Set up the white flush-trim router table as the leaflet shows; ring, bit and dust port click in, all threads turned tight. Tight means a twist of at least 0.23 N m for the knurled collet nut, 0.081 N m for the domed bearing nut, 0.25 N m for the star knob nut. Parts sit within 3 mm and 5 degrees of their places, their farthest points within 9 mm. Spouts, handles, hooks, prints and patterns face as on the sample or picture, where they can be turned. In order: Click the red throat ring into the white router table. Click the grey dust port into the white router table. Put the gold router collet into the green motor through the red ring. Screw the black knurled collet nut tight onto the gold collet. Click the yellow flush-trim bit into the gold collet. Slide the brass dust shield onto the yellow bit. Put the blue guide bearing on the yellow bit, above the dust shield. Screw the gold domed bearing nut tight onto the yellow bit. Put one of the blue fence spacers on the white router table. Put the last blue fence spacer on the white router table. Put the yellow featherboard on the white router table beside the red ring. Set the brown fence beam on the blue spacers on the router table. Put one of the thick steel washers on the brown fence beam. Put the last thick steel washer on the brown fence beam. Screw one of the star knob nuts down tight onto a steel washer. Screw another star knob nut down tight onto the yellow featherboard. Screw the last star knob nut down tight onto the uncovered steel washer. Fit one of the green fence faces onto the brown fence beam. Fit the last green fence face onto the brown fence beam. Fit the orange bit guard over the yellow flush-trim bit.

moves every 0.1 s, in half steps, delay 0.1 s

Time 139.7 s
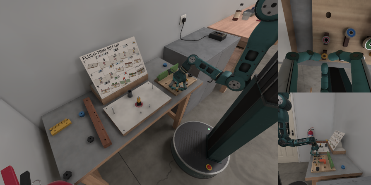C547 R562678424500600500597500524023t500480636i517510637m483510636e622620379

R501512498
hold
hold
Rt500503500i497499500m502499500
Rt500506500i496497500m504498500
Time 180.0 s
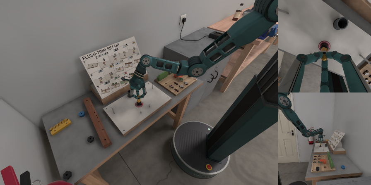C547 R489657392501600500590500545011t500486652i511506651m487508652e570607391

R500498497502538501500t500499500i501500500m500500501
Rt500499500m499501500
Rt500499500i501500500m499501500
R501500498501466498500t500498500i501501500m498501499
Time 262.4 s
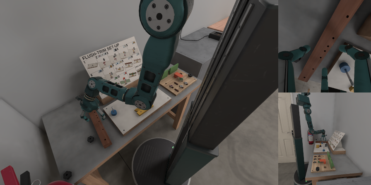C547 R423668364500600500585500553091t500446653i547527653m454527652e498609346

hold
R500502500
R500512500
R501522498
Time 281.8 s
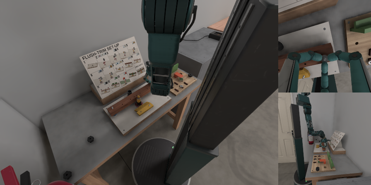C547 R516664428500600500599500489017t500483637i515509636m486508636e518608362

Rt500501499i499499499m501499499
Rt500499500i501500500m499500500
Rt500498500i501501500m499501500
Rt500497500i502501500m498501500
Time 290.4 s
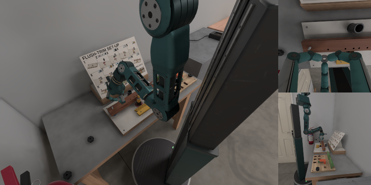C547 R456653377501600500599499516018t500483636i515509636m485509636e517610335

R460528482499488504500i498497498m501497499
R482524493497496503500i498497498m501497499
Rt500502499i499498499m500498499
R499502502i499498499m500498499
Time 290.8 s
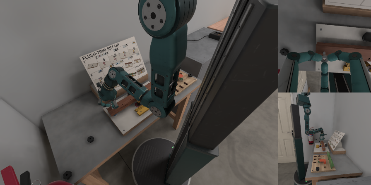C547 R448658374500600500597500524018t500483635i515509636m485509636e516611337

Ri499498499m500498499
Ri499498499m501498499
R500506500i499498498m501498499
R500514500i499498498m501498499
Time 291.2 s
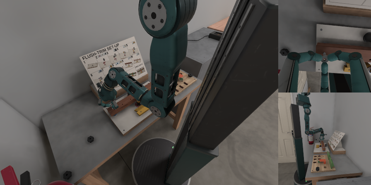C547 R448658374500600500597500524018t500483635i515509636m485509636e516611336

R500520500i499498498m501497499
R500520500i499498499m501497499
R500514500i499498499m501497499
Ri499498499m501497499
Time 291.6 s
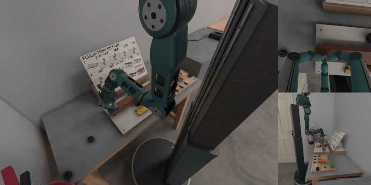C547 R448662374500600500597500523018t500483635i515509635m485509636e516611336

Ri499497499m501497499
Ri499497499m501497499
Ri499497499m501497499
R500502500i499497499m502497498
R500508500i499497499m502497498
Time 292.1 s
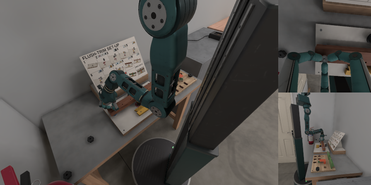C547 R448662374500600500597500523018t500483635i515509635m485509636e516610336

R500512500i499497499m502497498
R500514500t500502499i498497499m502497499
R500512500t500501499i499499499m501498499
Rt500499500i500500499m501500500
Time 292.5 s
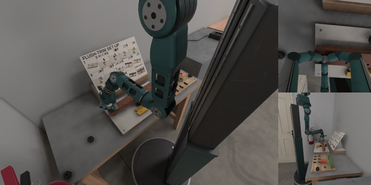C547 R448665374500600500597500524018t500483635i515509635m485509636e516610336

R500500500i501501500m499501500
Rt500498500i502501500m498501500
Rt500497500i503502500m497502500
Rt500496500i503502500m497502500
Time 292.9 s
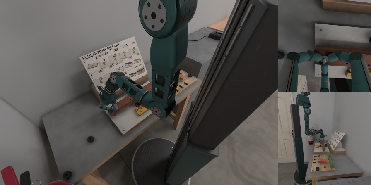C547 R448665374500600500597500523022t500481635i517510635m483510636e516610336

Rt500497501i502501501
Rt500498501
R500492500
R500480500
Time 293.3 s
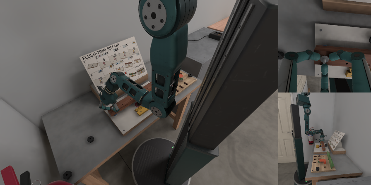C547 R448664374500600500597501523027t500478636i519511636m481511636e516610336

R500470500i501500500
R500466500501500498500
R500474500
hold
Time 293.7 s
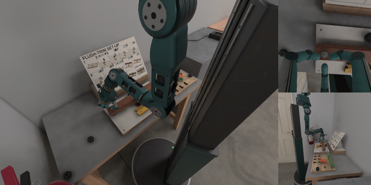C547 R448658374500600500597500523028t500478636i519511636m481511636e516611336

R500498500
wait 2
Rt500497503i502501503m497502503
Rt500485512i513508512m486508512
Rt500462518i533519518m467519518
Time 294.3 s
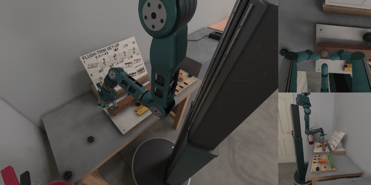C547 R448658374500600500597500523031t500476638i521512638m480512638e516611337

Rt500452513i546526513m454526513
Rt500459504i540523504m460523504
Rt500473498
hold
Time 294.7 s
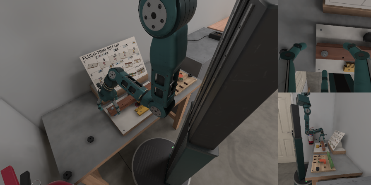C547 R448658374500600500597500523138t500424654i568539654m432539654e516611337

hold
hold
R498490499t500510500i496498500m504497500
R497482495t500513500i491495500m509495500
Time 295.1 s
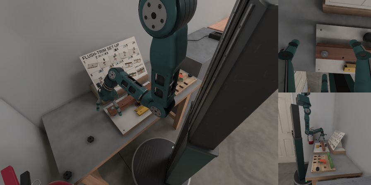C547 R448658374500600500597500523148t500416653i573542653m427542653e516611337

R492480491t500511499i491495499m509495499
R490482487t500507499i491495499m508495499
R484482479t500505499i491495499m509495499
R477484468t500504500i490494500m510494500
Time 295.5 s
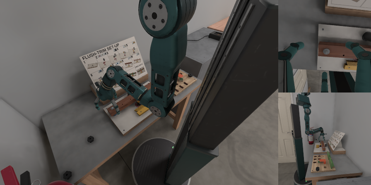C547 R447654372500600500597500523124t500430652i561535652m439535652e515611337

R471488463500498500500t500505500i489494500m511494500
R468494457t500507500i489494500m511494500
R466500453499498502500t500508500i489494500m511494500
R465506452t500508500i489494500m511494500
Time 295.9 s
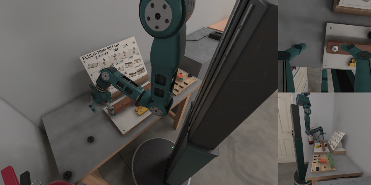C547 R439652362500600500597500525096t500439652i546527652m454527652e514611338

R465512452500498500500t500508500i489494500m511494500
R465518452t500508500i490494500m510494500
R466522453t500509500i490494500m510494500
R466526453499498502500t500511500i490494500m510494500
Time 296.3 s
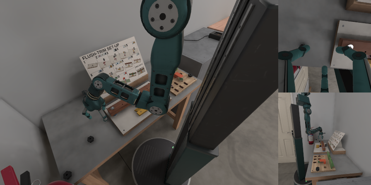C547 R432655352500600501597499525070t500449652i534520652m466520652e511611340

R469530456t500512500i496498500m504498500
R469534459t500512500i496498500m504498500
R470534462t500512500
R472534461500498500500t500501500i495497499m505497499
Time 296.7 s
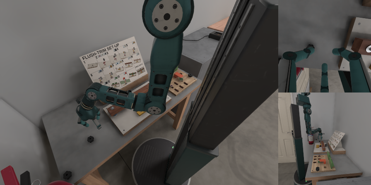C547 R425662343500600500596500526051t500464652i528516652m472516652e508611340

R474532463t500501500i499499500m501499500
R476530467t500501500m501500500
R481526473t500506499i496498499m504498499
R484520479t500502500i501501500m499500500
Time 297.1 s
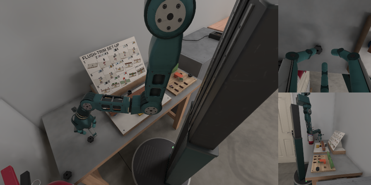C547 R421668337500600501596499527047t500466652i526515652m474515652e503610340

R486516483499498502500t500501500i499499500m501500500
R489512485t500500501i502501501m498501501
R495508491m498501501
Rt500501500
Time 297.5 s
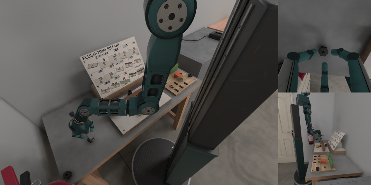C547 R418671333500600500596500528045t500468653i526515652m474515652e501610339

hold
hold
R500512500
R500526500
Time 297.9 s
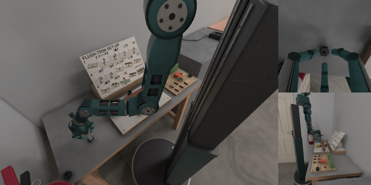C547 R418673333500600500596500528045t500469652i526515653m473516653e501610339

R500534500
R500534500
R500530500
R500524500
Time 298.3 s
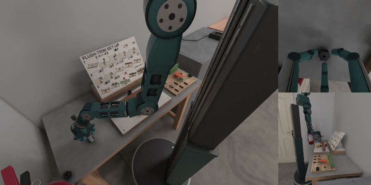C547 R418680333500600500596500528045t500469652i526515653m473516653e500610339

hold
R500504500
hold
Rt500505500i495497500m505497500
hold
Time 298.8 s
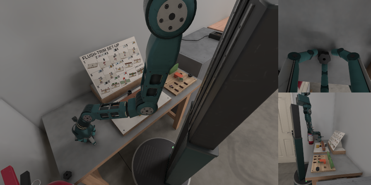C547 R418681333500600500596500528041t500471652i524514653m475514653e500610339

Rt500505500m505497500
Rt500505500i495497500m505497500
Rt500505500i495497500m505497500
Rt500505500i495497500m503499500
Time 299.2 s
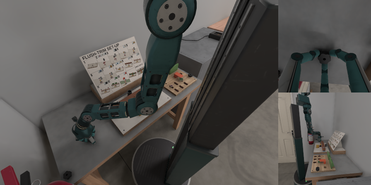C547 R418681333500600500596500528031t500476653i520511653m479512654e500610339

Rt500503499i496497498m505497498
Rt500509496i488493494m513492493
Rt500515493i481489489m521488489
Rt500514493i483490490m519489490
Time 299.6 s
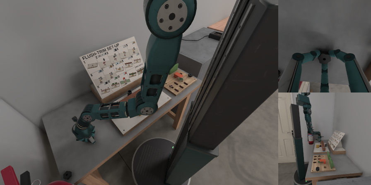C547 R418681333500600500596500528027t500478652i518511652m481511652e500610339

Rt500510496i486492493m515491493
hold
hold
R500484500t500510495
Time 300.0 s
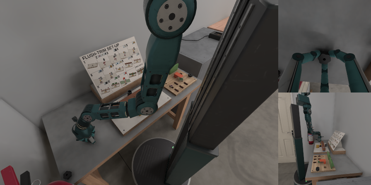C547 R418681333500600500596500528027t500478652i518510652m481511653e500610339

R500468503
R506460508500498500500
R516458518500494500500
R530456538500486500500
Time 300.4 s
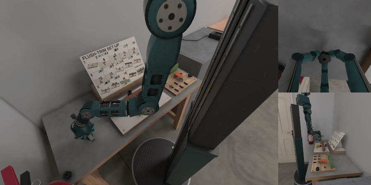C547 R420672336499600500595501531027t500478652i518510652m481511653e502610339

R541454557500478500500
R550454568501472498500t500511496i486492493m516491492
R553452573501468498500t500513494i484491491m517489490
R554452576500468500500t500514494i482490490m519488489
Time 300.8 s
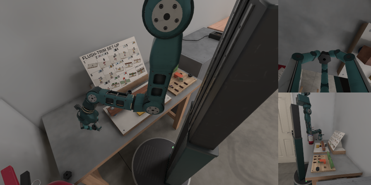C547 R431662350499600500587501550027t500478652i518510652m481511652e509611340

R554452576498470499500t500515493i481489489m520488488
R555454575500470497500
R554456576501468498500m520488489
R552466572501470498500
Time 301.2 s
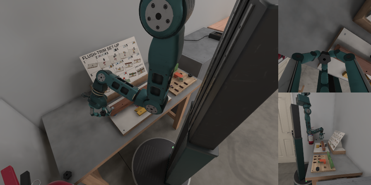C547 R442652366498600500573501568027t500478652i518510652m481511652e509611341

R547478565501474498500
R531498544500484497500
R516514524500492497500
R505514509t500512495i484491491m517490491
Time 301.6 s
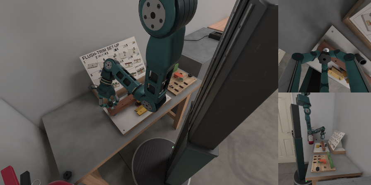C547 R448652374499600499566501575027t500478652i518510652m481511652e507610344

Rt500510496i487492493m514491493
R500500500501500498500m514491493
Rm514491493
R500502500m514491493
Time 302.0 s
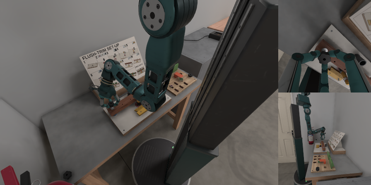C547 R448653374500600500566500575027t500478652i518511652m481511652e507610344

R500512500
R500520500501500498500
R500520500
R498518499
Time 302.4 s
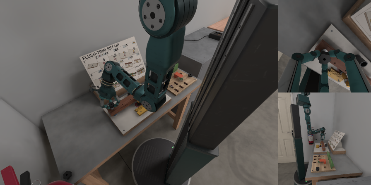C547 R448656374501600500566499575027t500478652i518510652m481511652e508610344

R498516499
R500514500
R502508501
Rt500511496i486492493m515490492
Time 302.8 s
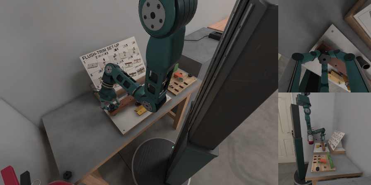C547 R448658374500600500566499576027t500478652i518510652m481511652e508610343

R500504500t500513495i484490492m517489491
R500504500500500500500t500514494i482489490m519488490
R500504500500506500500t500517492i478487487m523486486
R500504500500542500500t500519491i476486485m525484484
R500506500500580500500m525484484
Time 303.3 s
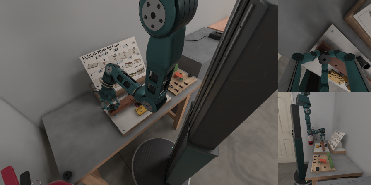C547 R448658374500600500574500568026t500478651i518510652m481511652e509611342

R502504501500600500500t500520491i476486485m525484484
R502504501500598500500t500515493i481489489m520488489
R503500500500564500500t500505498i493496497m507496497
R507496504t500499500i501500500m499500500
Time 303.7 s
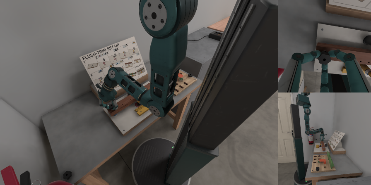C547 R448658374500600500599500513027t500478652i518511652m481511652e517610336

R514498517t500499500
R521498531t500499500i501501500m499501500
R531498534t500500499i503502500m499501500
R541500529t500499498i507504500m496502499
